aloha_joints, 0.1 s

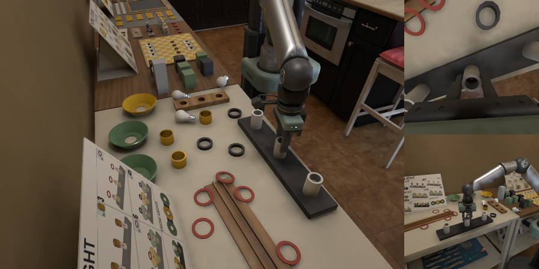R joints 48 44 33 82 -25 62 -86, 570 -280 890, 0 0 -100, -97 26 0, 38. Torso joints 454. Base. Camera 1051 -658 1424, -73 21 -65, 30 95 -3
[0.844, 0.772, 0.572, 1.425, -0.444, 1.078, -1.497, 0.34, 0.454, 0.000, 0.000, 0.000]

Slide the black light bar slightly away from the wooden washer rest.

[0.848, 0.762, 0.576, 1.430, -0.440, 1.080, -1.498, 0.23, 0.454, 0.000, 0.000, 0.000]
